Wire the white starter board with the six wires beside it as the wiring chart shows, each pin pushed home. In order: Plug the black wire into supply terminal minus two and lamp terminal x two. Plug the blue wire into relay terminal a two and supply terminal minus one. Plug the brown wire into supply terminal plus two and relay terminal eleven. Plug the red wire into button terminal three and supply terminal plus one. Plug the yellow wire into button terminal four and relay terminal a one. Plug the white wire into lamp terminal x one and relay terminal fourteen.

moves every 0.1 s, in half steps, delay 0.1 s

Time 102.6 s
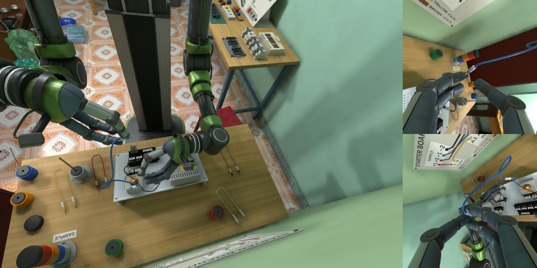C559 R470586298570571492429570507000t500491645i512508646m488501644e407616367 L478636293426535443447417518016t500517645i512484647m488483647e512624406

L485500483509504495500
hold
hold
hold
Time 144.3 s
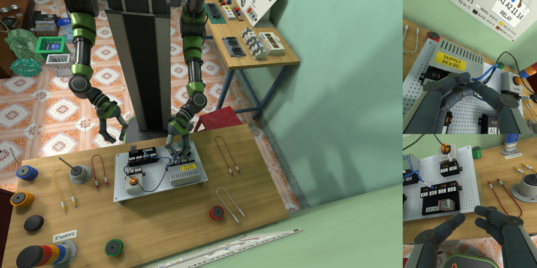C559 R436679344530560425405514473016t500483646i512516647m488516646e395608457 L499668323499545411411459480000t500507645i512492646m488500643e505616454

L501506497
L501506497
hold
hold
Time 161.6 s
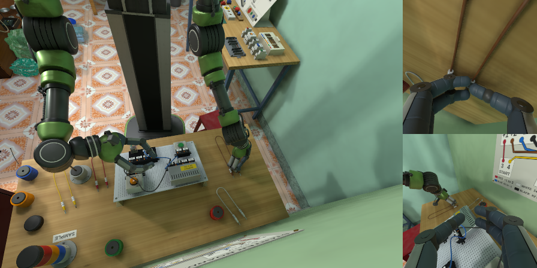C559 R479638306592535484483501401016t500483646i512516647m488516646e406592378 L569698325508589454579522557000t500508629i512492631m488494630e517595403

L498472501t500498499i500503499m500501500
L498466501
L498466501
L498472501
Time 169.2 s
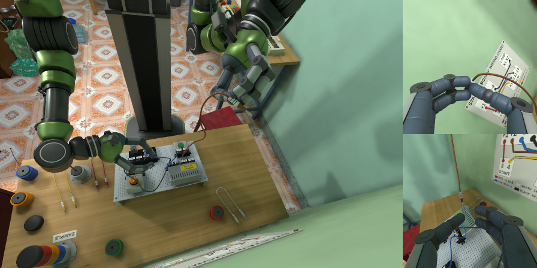C559 R479638306592535484483501401016t500483646i512516647m488516646e406592378 L521555299479511403448583520000t500508630i512492631m488495630e515596405

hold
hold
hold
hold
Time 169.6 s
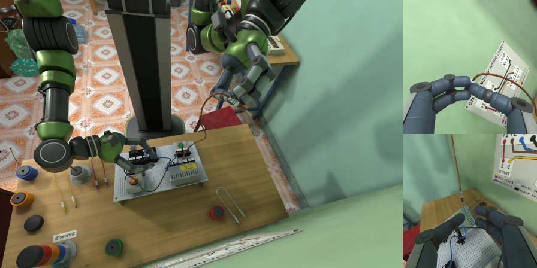C559 R479638306592535484483501401016t500483646i512516647m488516646e406592378 L521555299479511403448583520000t500508630i512492631m488495630e515596405

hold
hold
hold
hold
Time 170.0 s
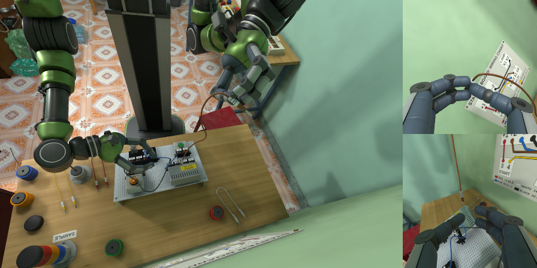C559 R479638306592535484483501401016t500483646i512516647m488516646e406592378 L521555299479511403448583520000t500508630i512492631m488495630e515596405

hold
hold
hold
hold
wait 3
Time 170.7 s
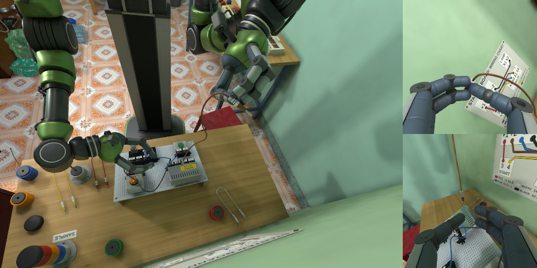C559 R479638306592535484483501401016t500483646i512516647m488516646e406592378 L521555299479511403448583520000t500508629i512492631m488495630e515596405

R503498505503506501500
R507498508507512500500
R513500514513522502500
R517500518517530502500
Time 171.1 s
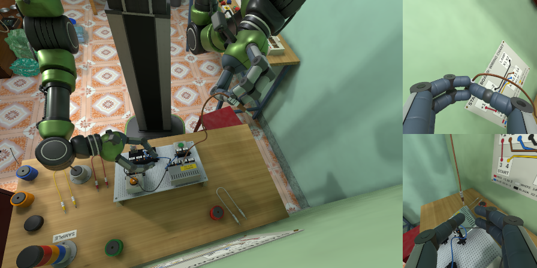C559 R479638306592536481479503402016t500483646i512516647m488516646e406593379 L521555299479511403448583520000t500508630i512492631m488495630e515596405

R521500520522538501500
R524498521524540502500
R523498519524540502500
R523498519524540502500
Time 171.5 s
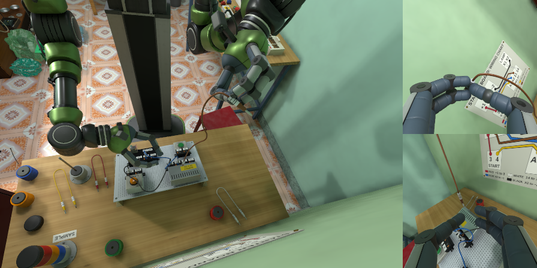C559 R483638309586540468460514410016t500483646i512516647m488516646e404595389 L521555299479510403448583520000t500508630i512492631m488495630e515596405

R523498519524542502500
R524500521524542502500
R524498521523540500500
R524498521522540501500
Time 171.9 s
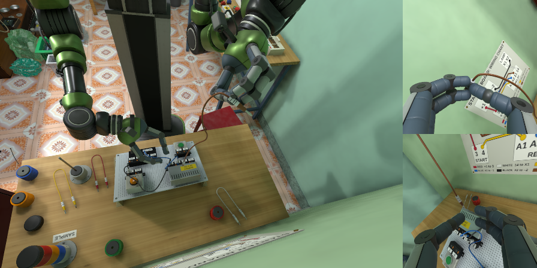C559 R487638311576547455440525424016t500483646i512516647m488516646e402596400 L521555299479510403448583520000t500508630i512492631m488495630e515596405

R525498520522540501500
R524498518524540502500
R524500518524540502500
R524498518524540502500
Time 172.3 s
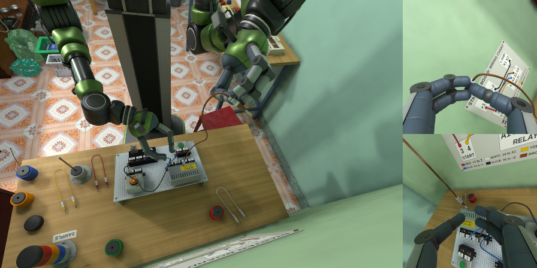C559 R491638314564554446424533444016t500483646i512516647m488516646e399596406 L521555299479510403448583520000t500508630i512492631m488495630e515596405

R524498518523542503500
R524496518523540503500
R522496517522538501500
R519496517519534501500
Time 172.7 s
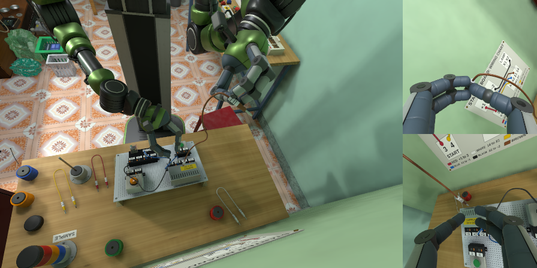C559 R495639316549563441413538468016t500483646i512516647m488516646e397596409 L521555299479510403448583520000t500508630i512492631m488495630e515596405

R514498513513526499500
R512498509509518499500
hold
hold
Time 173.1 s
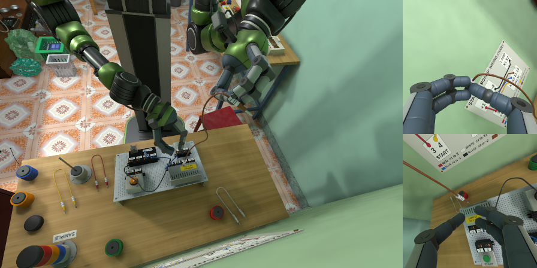C559 R497639318541568439410540484016t500483646i512516647m488516646e397596408 L521555299479510403448583520000t500508629i512492631m488495630e515596405

R499498503
hold
hold
R504500495502500503500
R512502488502500508500
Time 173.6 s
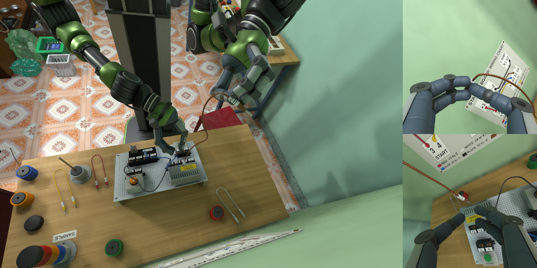C559 R498639318540569439409540485016t500483646i512516647m488516646e397596408 L521555299479510403448583520000t500508629i512492631m488495630e515596405

R521504476501500513500
R527506470500500516500
R524506474500500516500
R518504480
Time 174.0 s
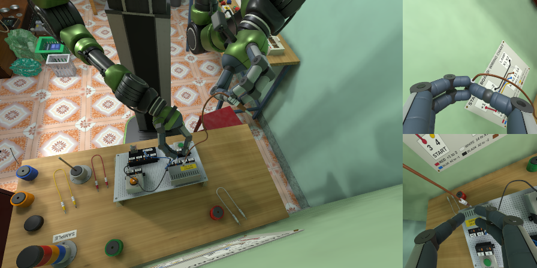C559 R501640314535572440407533485016t500483646i512516647m488516646e401596404 L521555299479511403448583520000t500508629i512492631m488495630e515596405

R510502489500500507500
hold
hold
hold
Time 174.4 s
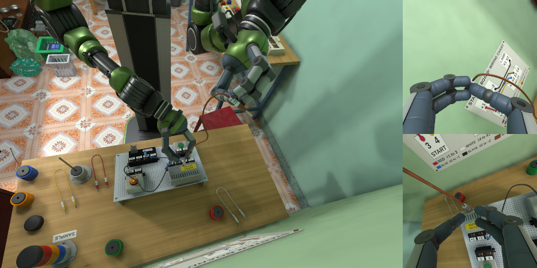C559 R503640312532573440406529485016t500483646i512516647m488516646e405596401 L521555299479511403448583520000t500508629i512492631m488495630e515596405

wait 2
R501498497
R503500494
R506500490
R506500487
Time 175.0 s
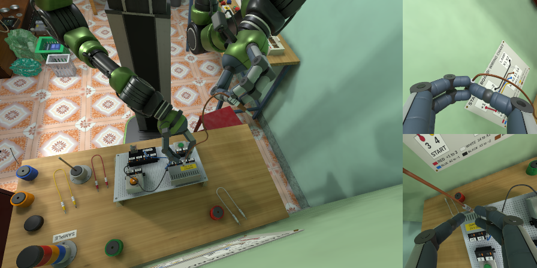C559 R503640311532573440406529485016t500483646i512516647m488516646e405596400 L521555299479511403448583520000t500508630i512492631m488495630e515596405

R506498490
R505498493
hold
hold
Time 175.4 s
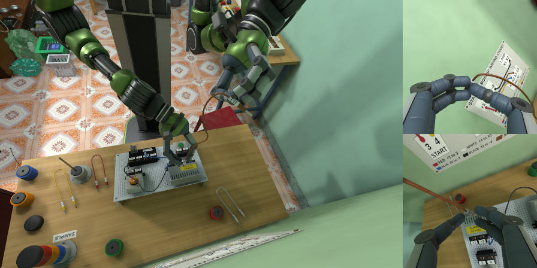C559 R504640309532573440406529485016t500483646i512516647m488516646e407596399 L521555299479511403448583520000t500508630i512492631m488495630e515596405

R498498501
Rt500505500i500495500m500496500
hold
Rt500505500i500495500m500495500
Rt500505500i500495500m500495500
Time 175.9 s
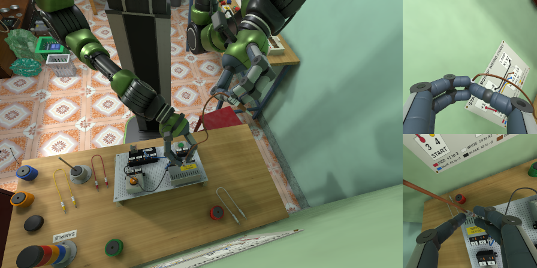C559 R505640309532573440405529485010t500486646i512513647m488513646e407596398 L521555299479510403448583520000t500508629i512492631m488495630e515596405

Rt500505500i500495500m500495500
Rt500505500i500495500m500495500
Rt500500499i500499500m500495500
Rt500504498i500495498m500498499
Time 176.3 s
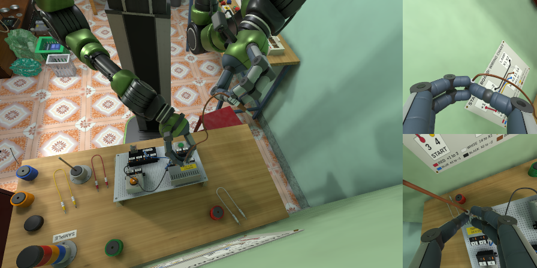C559 R505640309532573440405529485001t500491646i512510648m488508647e407596398 L521555299479511403448583520000t500508629i512492631m488495630e515596405

Rt500511494i500490495m500494496
Rt500518491i500485493m500490494
Rt500518491i500484492m500490495
Rt500515492i500483491
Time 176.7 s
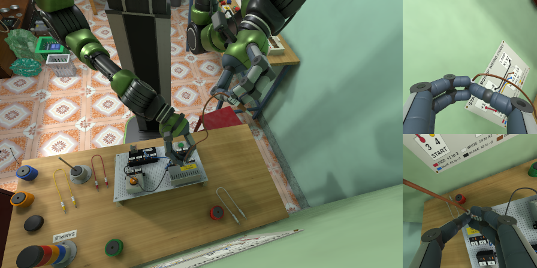C559 R505640309532573440406529485000t500494644i512510647m488503644e407596398 L521555299479510403448583520000t500508630i512492631m488495630e515596405

Rt500513493i500482491
hold
hold
R498498501499502498500t500507497i500491496m500496498
R498500501t500501500i500499500m500499500
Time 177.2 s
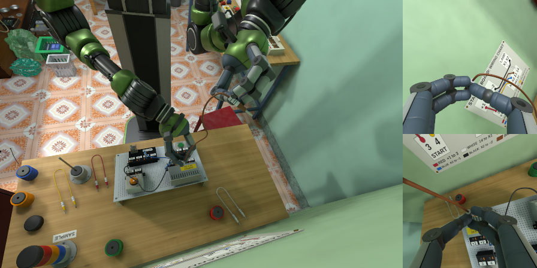C559 R505640309532573440406529485000t500495643i512510647m488502644e407596398 L521555299479510403448583520000t500508629i512492631m488495630e515596405

R500502500t500499500i500501500m500502500
Rt500497500i500502500m500503500
R501502502t500497499i500503499m500504499
R501500502t500493500i500505499m500508501
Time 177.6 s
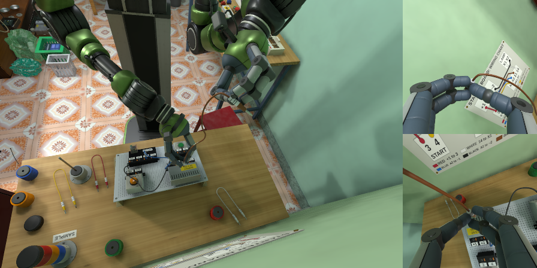C559 R505641308532573439406530486000t500493644i512512648m488503644e407596398 L521555299479510403448583520000t500508630i512492631m488495630e515596405

Rt500491501m500509502
Ri500502500m500508503
Rt500502501i500495500m500500502
Rt500503501
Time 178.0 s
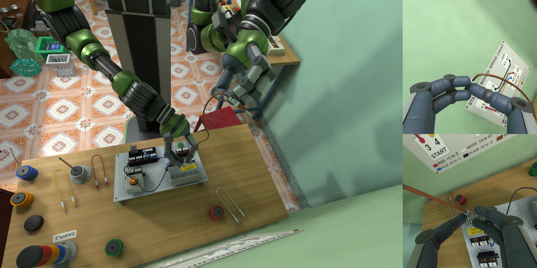C559 R505641308532573439406530486012t500485645i512516647m488512645e407596398 L521555299479510403448583520000t500508629i512492631m488495630e515596405

Ri500494500
Rt500504500i500494499m500495500
Rt500505500i500494500m500495500
Rt500505500i500495500m500495500
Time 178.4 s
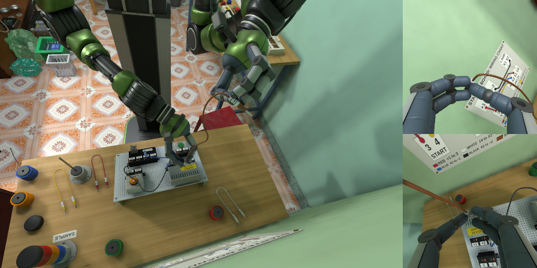C559 R505641308532573439406530486005t500488645i512510647m488509646e407596398 L521555299479510403448583520000t500508629i512492631m488495630e515596405

Rt500503499i500497499m500498499
Rt500509495i500491495m500494497
Rt500515491i500486492m500490494
Rt500516491i500484492m500490494
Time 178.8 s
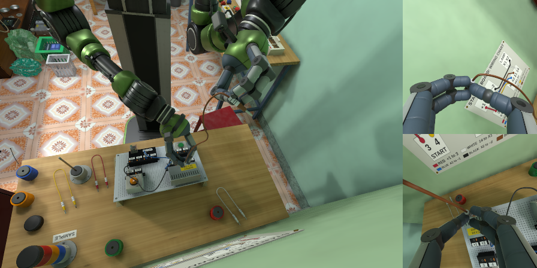C559 R505641308532573439406530486000t500491645i512509647m488504646e407596398 L521555299479510403448583520000t500508630i512492631m488495630e515596405

Ri500483492m500491496
Rt500513494i500482492
hold
Rt500511495i500484492m500495497
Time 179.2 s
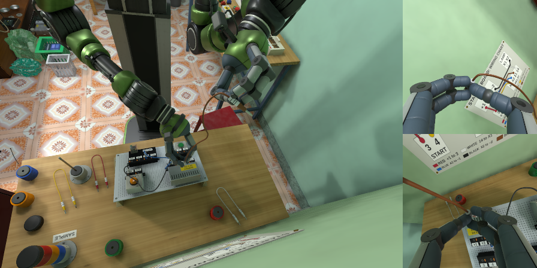C559 R505641308532573439406530486000t500494643i512509647m488500644e407596398 L521555299479510403448583520000t500508630i512492631m488495630e515596405

Rt500505498i500488495m500499499
Rt500503499i500490496m500501500
Rt500503499i500492497
Rt500502499i500497499m500499500
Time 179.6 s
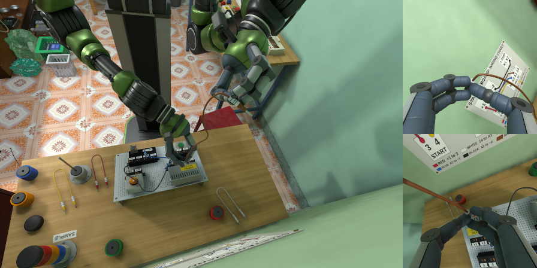C559 R505641308532573439406530486000t500493644i512509647m488501644e407596398 L521555299479510403448583520000t500508629i512492631m488495630e515596405

Rt500500499i500501500m500499500
Rt500499500i500502500m500501500
Rt500497500i500503500m500503500
Rt500496500i500504500m500505500
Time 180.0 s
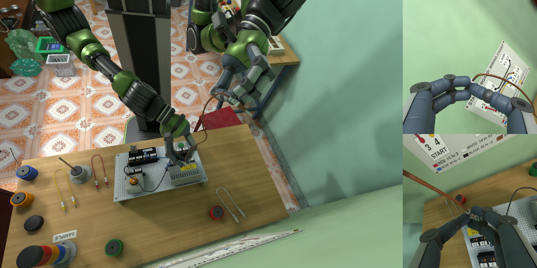C559 R505641308532573439406530486000t500491644i512511647m488502644e407596398 L521555299479510403448583520000t500508629i512492631m488495630e515596405

Rt500492500i500505499m500510501
Rt500494501m500511502
Ri500502499m500509502
hold
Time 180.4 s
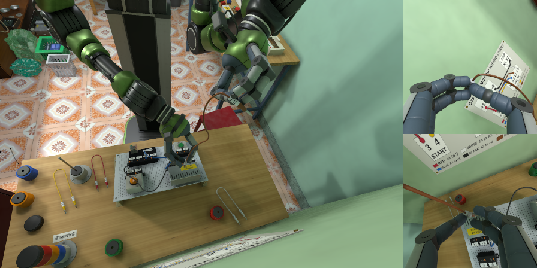C559 R505641308532573439406530486011t500485644i512515647m488510645e407596398 L521555299479510403448583520000t500508630i512492631m488495630e515596405

Rt500499501m500503501
hold
hold
hold
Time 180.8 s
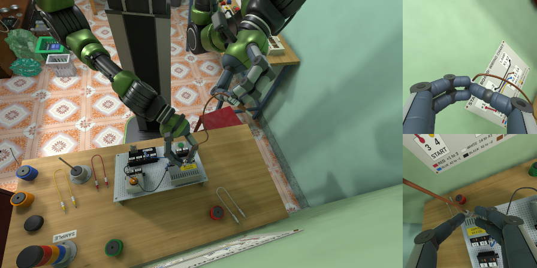C559 R505641308532573439406530486015t500483646i512516646m488515646e407596398 L521555299479510403448583520000t500508629i512492631m488495630e515596405

hold
hold
hold
R498498501
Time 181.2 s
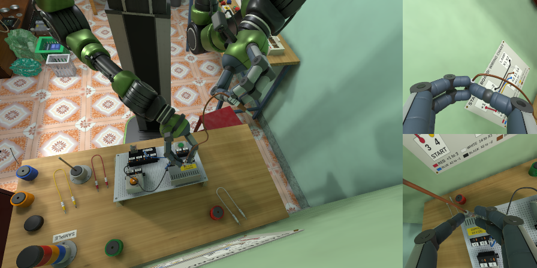C559 R505641308532573439406530486016t500483646i512516646m488515646e407596398 L521555299479510403448583520000t500508629i512492631m488495630e515596405

R500498500497498499500
hold
hold
R499496503497500499500
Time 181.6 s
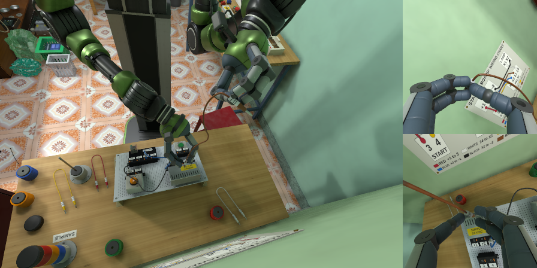C559 R505641308533572439406530485016t500483646i512516646m488515646e407596398 L521555299479510403448583520000t500508629i512492631m488495630e515596405

R499498503
R499498503
Rt500505500i500497500m500496500
Rt500506500i500496500m500495500
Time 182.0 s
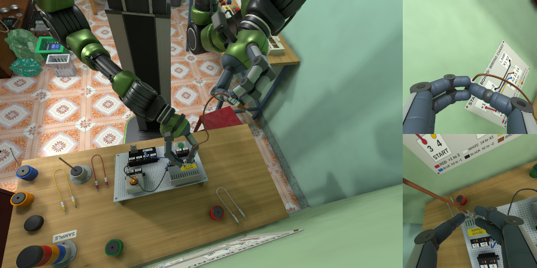C559 R505641308533571438406530485016t500483646i512516646m488515646e407596398 L521555299479510403448583520000t500508630i512492631m488495630e515596405

hold
Rt500506500i500496500m500495500
Rt500506500i500496500m500495500
Rt500506500i500496500m500495500
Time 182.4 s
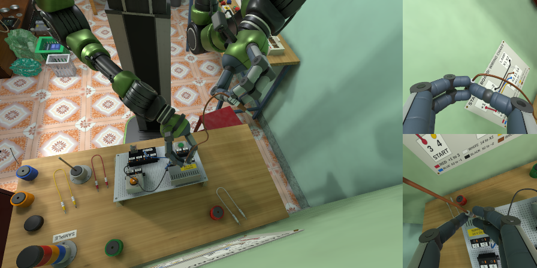C559 R505641308533571438406530485005t500489646i512512646m488511647e407596398 L521555299479510403448583520000t500508629i512492631m488495630e515596405

Rt500501500i500501500m500495500
Rt500507497i500494498m500496498
Rt500513493i500488495m500492496
Rt500518489i500484492m500489493
